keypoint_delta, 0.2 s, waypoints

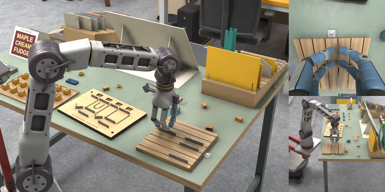R 49 863 1204, -2 100 0, 56 1 83, 9, tips 18 -12 146, 18 13 147, -18 13 146, -18 -12 146. Base. Camera 1758, -1 53 85, 100 3 0

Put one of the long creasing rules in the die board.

R508501498499499495504499503t500500500i500500500m500499500r500499500 B500500500
